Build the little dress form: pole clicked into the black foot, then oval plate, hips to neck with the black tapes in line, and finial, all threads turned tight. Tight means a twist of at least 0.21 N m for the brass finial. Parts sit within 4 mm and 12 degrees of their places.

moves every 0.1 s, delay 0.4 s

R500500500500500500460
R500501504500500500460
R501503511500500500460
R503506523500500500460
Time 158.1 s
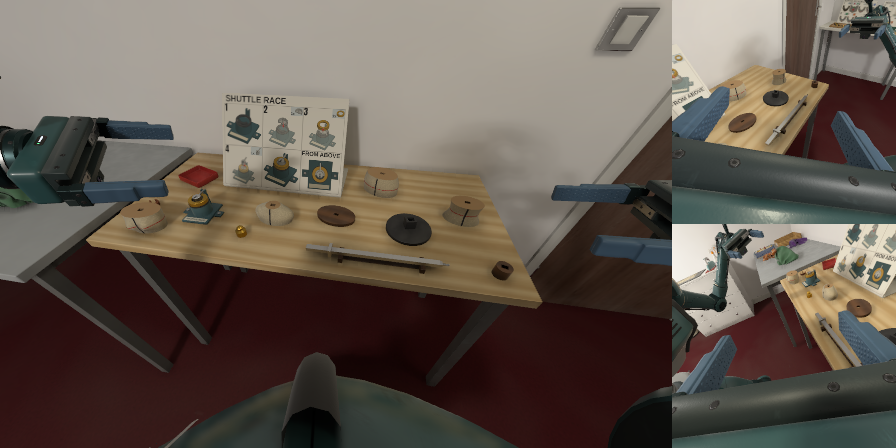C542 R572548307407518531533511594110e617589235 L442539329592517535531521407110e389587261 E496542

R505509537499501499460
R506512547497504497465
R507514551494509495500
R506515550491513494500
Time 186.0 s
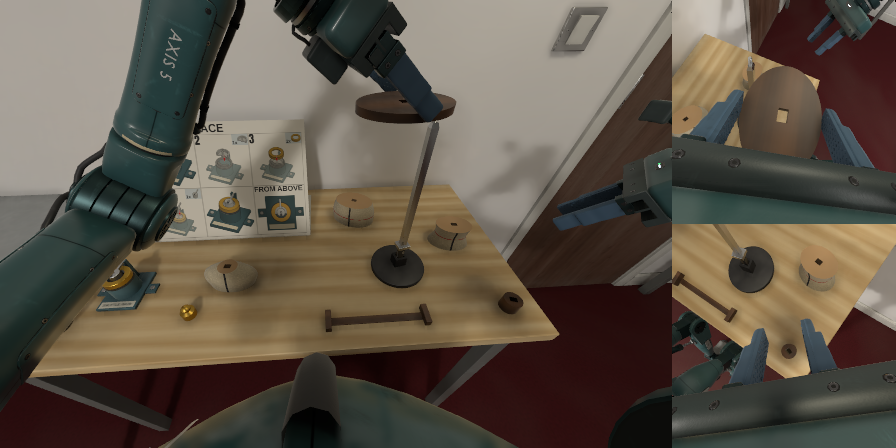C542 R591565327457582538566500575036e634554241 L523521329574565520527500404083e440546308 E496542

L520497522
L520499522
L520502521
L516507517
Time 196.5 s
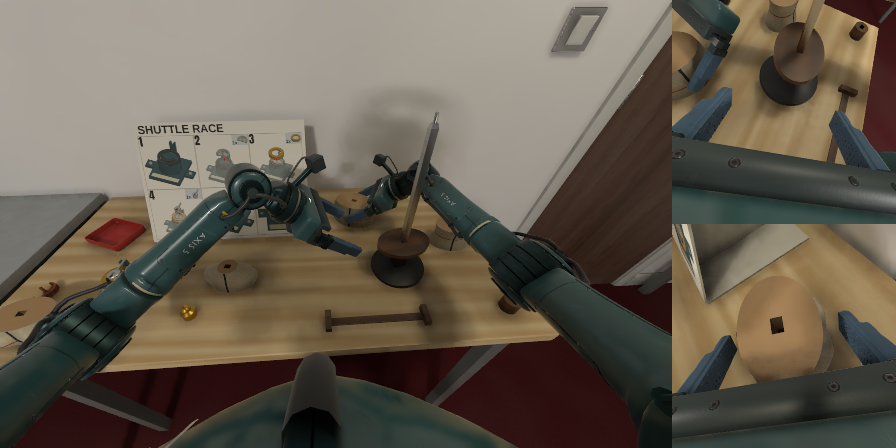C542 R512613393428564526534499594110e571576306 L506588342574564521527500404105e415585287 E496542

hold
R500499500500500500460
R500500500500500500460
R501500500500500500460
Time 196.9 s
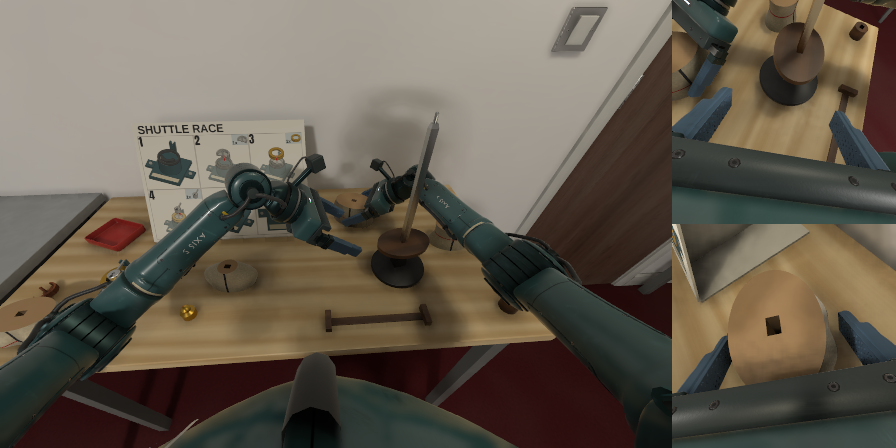C542 R511615393428564526534499594110e570576306 L506588342574564521527500404105e415585287 E496542

R500500500500500500460
R500500500500500500490
R500500500500500500490
R500500500500500500490
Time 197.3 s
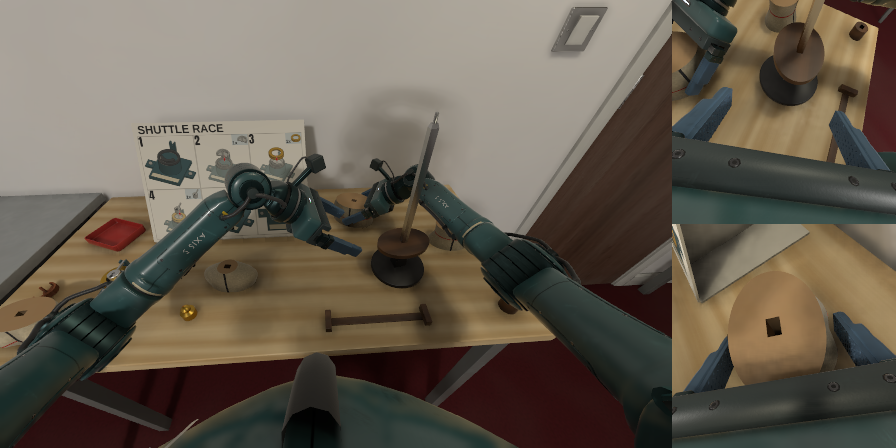C542 R511615393428564526534499594091e570576306 L506588342574564521527500404105e415585287 E496542

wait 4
R500493500
R500485500
R502471500
R504460499500499501500
R509453497500497501500
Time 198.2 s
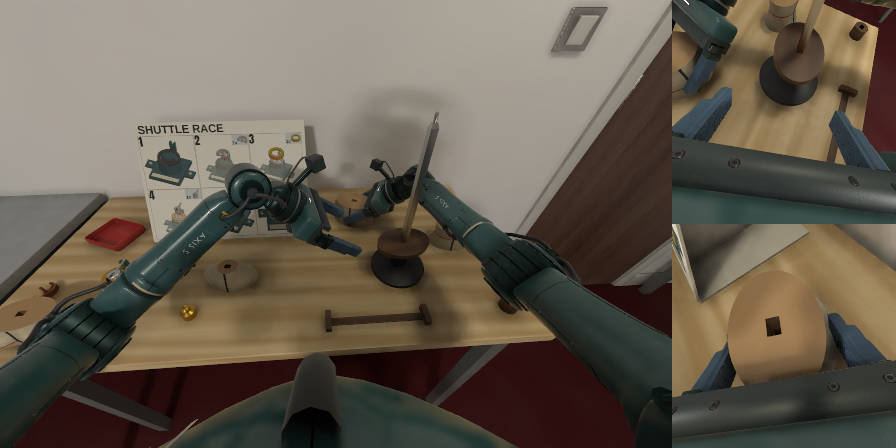C542 R511615393428564526534499594089e571575306 L506588342574564521527500404105e415585287 E496542

R513451494500495500500
R516450493500494500500e511482504
R518451492499493500500
R519452491499493500500
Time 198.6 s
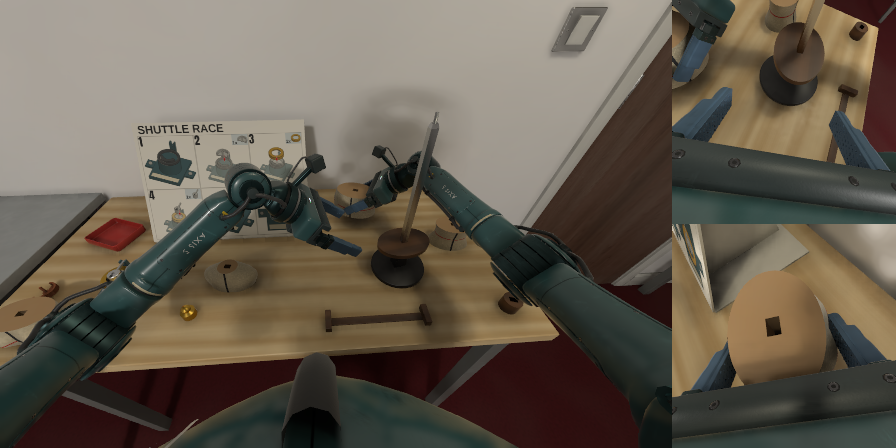C542 R512601393427564526533499594089e576571307 L506588342574564521527500404105e415585287 E496542

R520452490500494500500
R520453489500495501500
R521453488500495501500
R522454486500494500500
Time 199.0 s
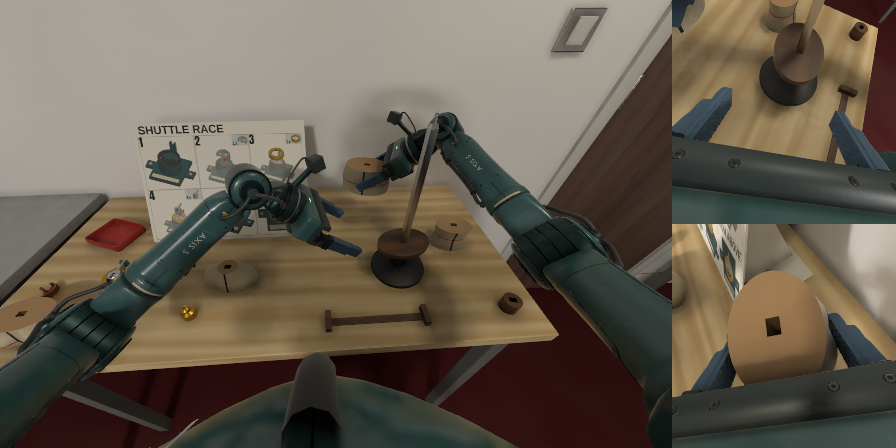C542 R520580390426564519525500597089e581562309 L506588342574564521527500404105e415585287 E496542

R522454485500494500500
R522455484499494500500
R523456482499494500500
R523458479500494500500
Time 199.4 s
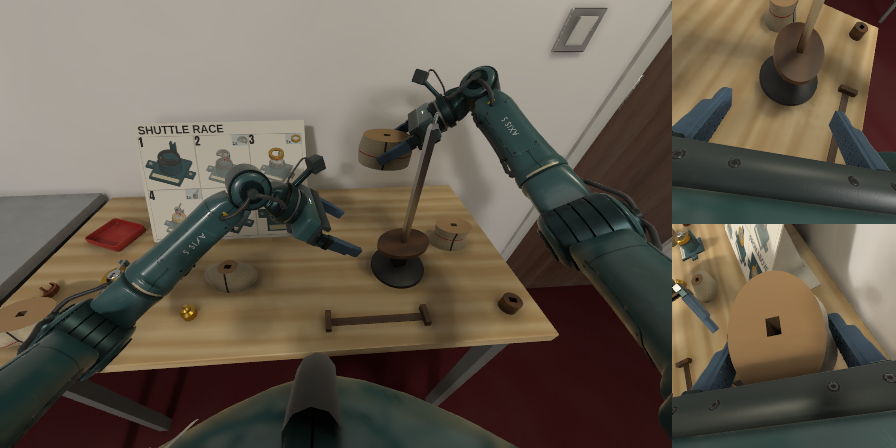C542 R529560385424564513517500599089e586553310 L506588342574564521527500404105e415585287 E496542

R523458477500493500500
R523460474500493500500e512477494
R523463470500492500500e518475490
R523468465500492500500e525477485
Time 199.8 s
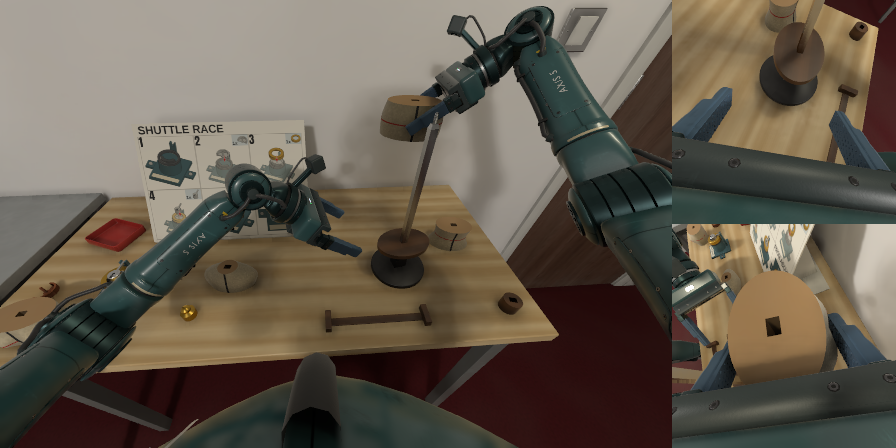C542 R538541377423564506508500600089e590543309 L506588342574564521527500404105e415585287 E496542

R522472460500491500500e527481482
R520480455499490500500e530488477
R517487452499490500500e532492474
R513495452499490501500e529502476
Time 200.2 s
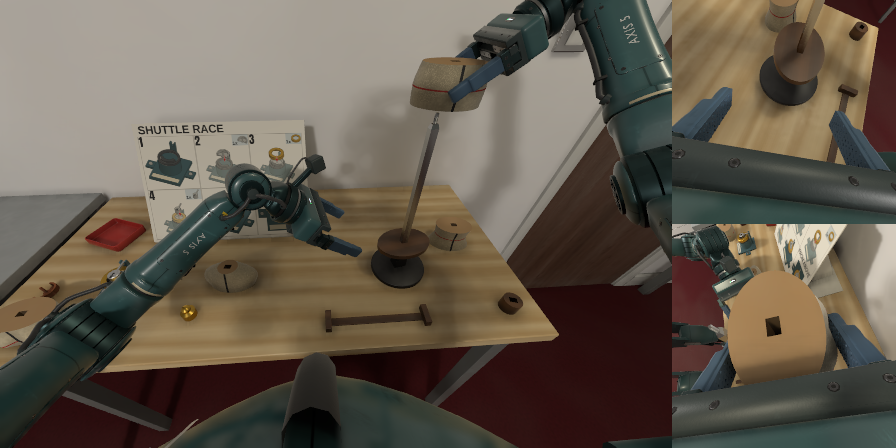C542 R549524365424564498497500600089e598532305 L506588342574564521527500404105e415585287 E496542

R510501455499491501500e524509479
R506504467499493500500e516509485
R503503480500495500500e509506491
R501502491e504503496
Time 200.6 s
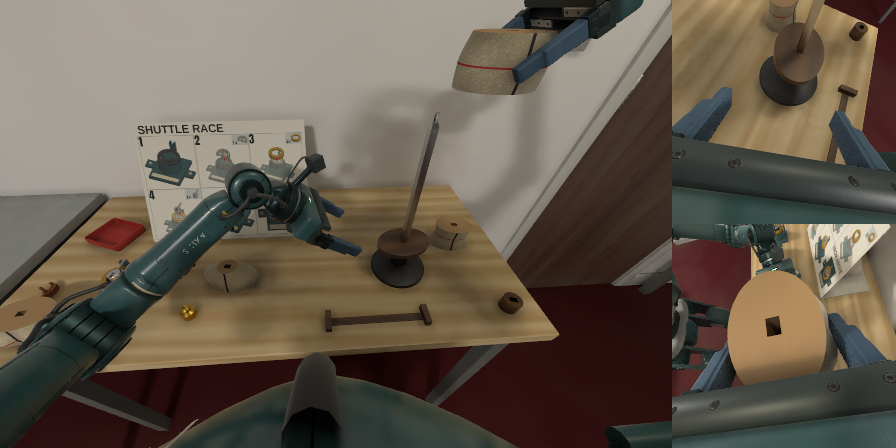C542 R557517345425565487484501599089e611530294 L506588342574564521527500404105e415585287 E496542

hold
R500500500
hold
hold
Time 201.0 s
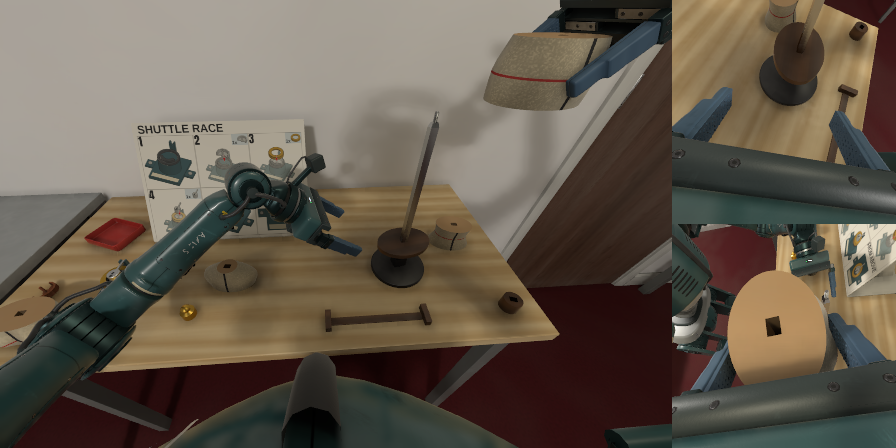C542 R559518333426564480475501597089e616532289 L506588342574564521527500404105e415585287 E496542

hold
R495500503
R488499506
R481498510
R475497514
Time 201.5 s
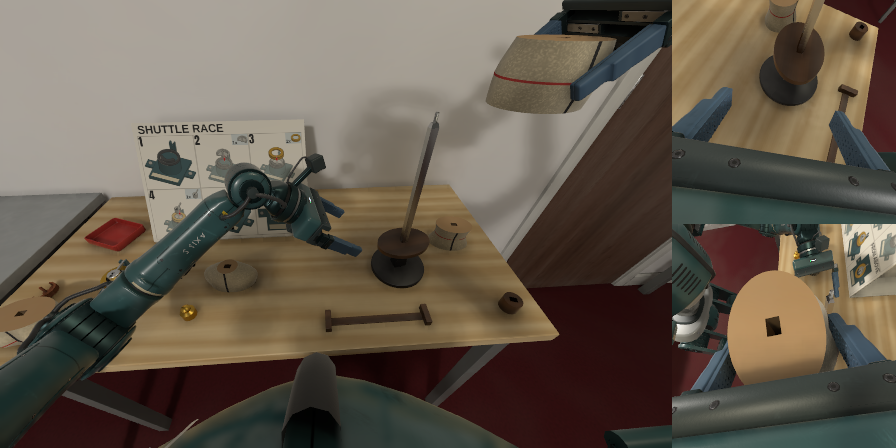C542 R559518333426564480474501597089e616532289 L506588342574564521527500404105e415585287 E496542

R472498515
R472499516501500499500
R473500515
R473502514
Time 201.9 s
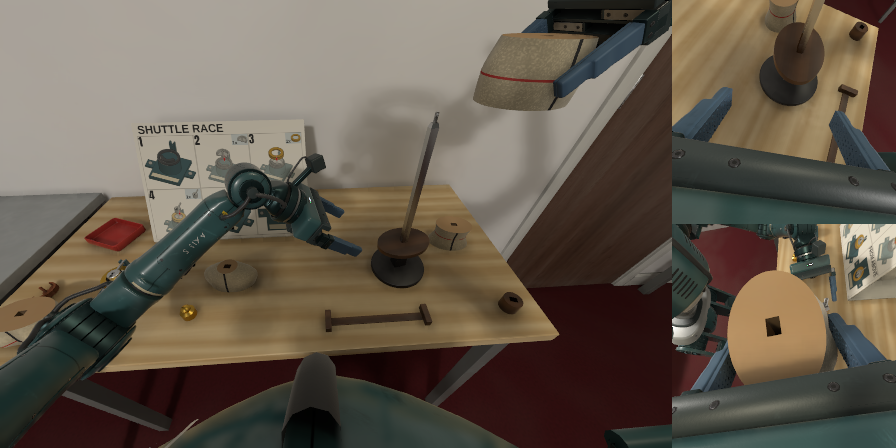C542 R553517336426564480474501597089e611531294 L506588342574564521527500404105e415585287 E496542

R478507512
R484511509
R491514505
R497513502
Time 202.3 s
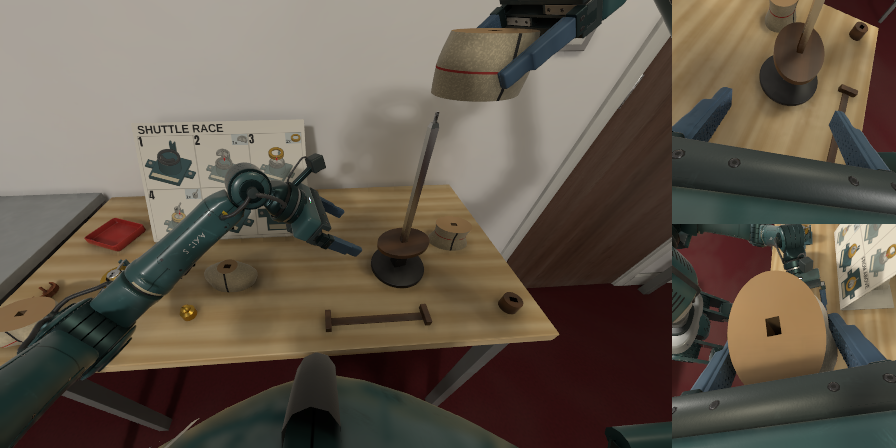C542 R541517342427565480474500597089e603529301 L506588342574564521527500404105e415585287 E496542

R500510500
R501507500
R500507500
R500509500
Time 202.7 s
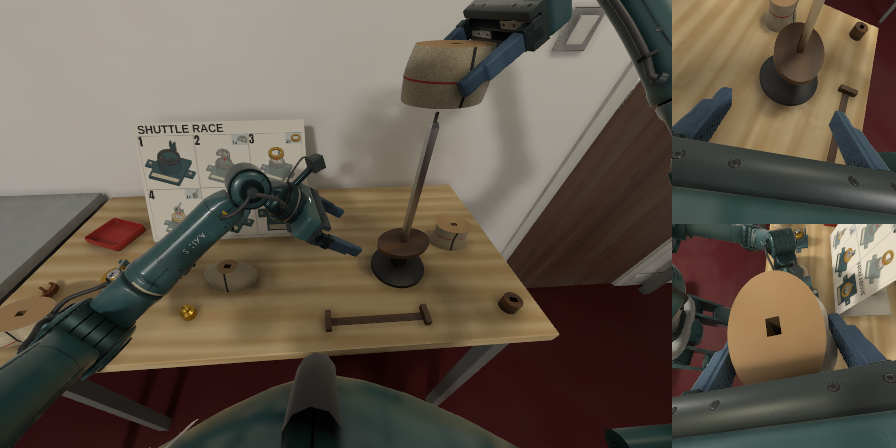C542 R535522346427565480474500597089e602532302 L506588342574564521527500404105e415585287 E496542

R500511500
R501511500
R500511499
R500511499
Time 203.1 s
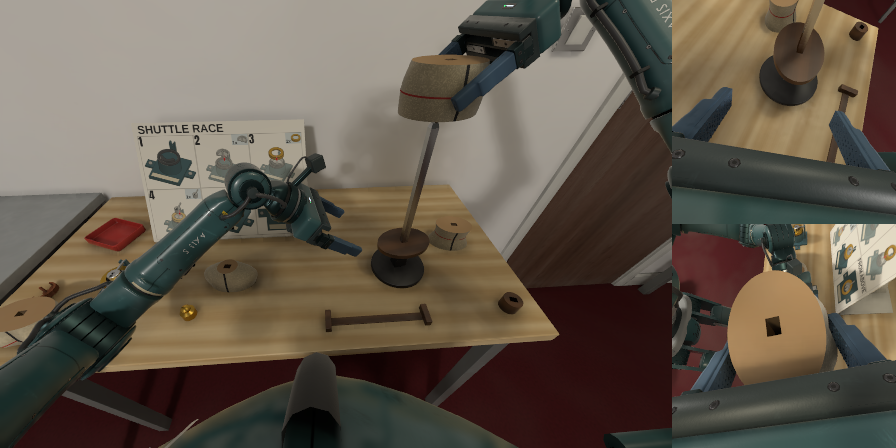C542 R535526346427565480474500597089e603534301 L506588342574564521527500404105e415585287 E496542

R500511500
R500510500
R500506500
hold
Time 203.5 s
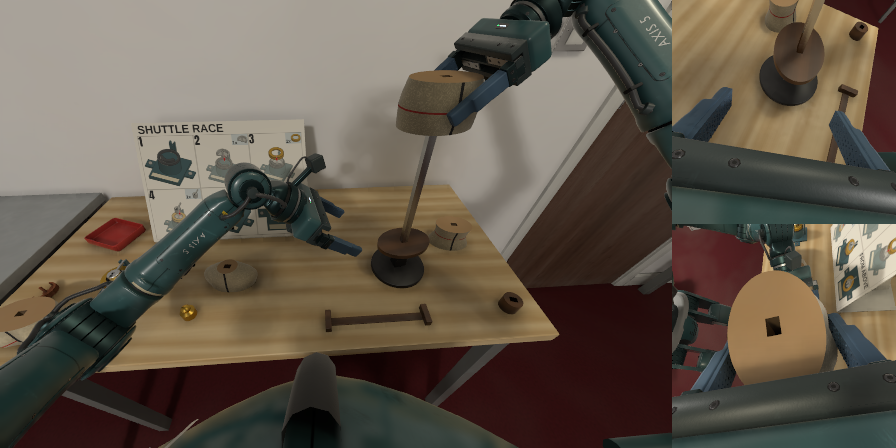C542 R535531345427565480474500597089e604537300 L506588342574564521527500404105e415585287 E496542

hold
hold
R500506500
R500515500
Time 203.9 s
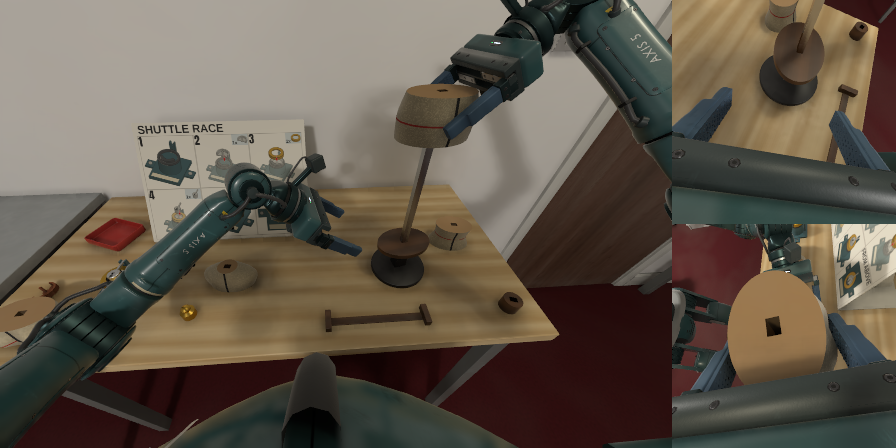C542 R535534345427565480474500597089e605538300 L506588342574564521527500404105e415585287 E496542

R500527501e509510492
R500535500e510513491
R500540500
R501541500
R500541500
